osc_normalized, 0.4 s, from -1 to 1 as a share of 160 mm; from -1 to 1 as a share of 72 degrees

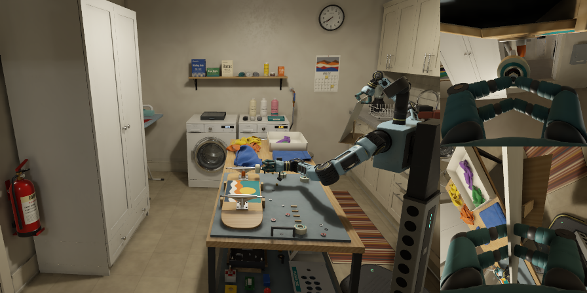R 483 -419 410, 42 13 -90, -86 -27 -44, 0, tips 19 -7 107, 19 6 108, -19 6 108, -19 -7 108. L 596 470 126, 71 70 0, -70 71 10, 3, tips 19 9 109, 19 -10 109, -19 -5 108, -19 5 107. Base. Camera -633 1809 738, 74 -62 -26, -65 -76 -1

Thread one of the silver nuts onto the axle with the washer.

[0.000, 0.000, 0.000, 0.000, 0.000, 0.000, 1.00, 0.000, 0.000, 0.000, 0.000, 0.000, 0.000, 0.000, 0.000, 0.000, 0.000, 0.000, 0.000, 0.054, -0.052, -0.064, 0.483, 0.482, 0.001, 1.00, 0.000, 0.000, 0.000, 0.000, 0.000, 0.000, 0.000, 0.000, 0.000, 0.000, 0.000, 0.000, 0.000, 0.000, 0.000]
